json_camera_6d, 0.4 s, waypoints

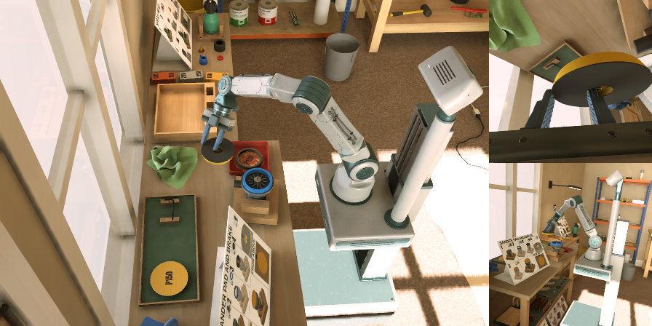R -127 -70 1761, -35 90 27, 85 42 -32, 44. Base. Camera 1530, 2 -64 -77
{"arm": {"position": [-0.127, -0.070, 1.761], "rotation": [0.401, -0.118, 0.909, 0.848, 0.422, -0.319], "gripper": 0.044}, "base": [0.000, 0.000, 0.000]}

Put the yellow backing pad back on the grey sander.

{"arm": {"position": [-0.084, -0.038, 1.756], "rotation": [0.320, -0.136, 0.938, 0.902, 0.346, -0.258], "gripper": 0.034}, "base": [0.000, 0.000, 0.000]}
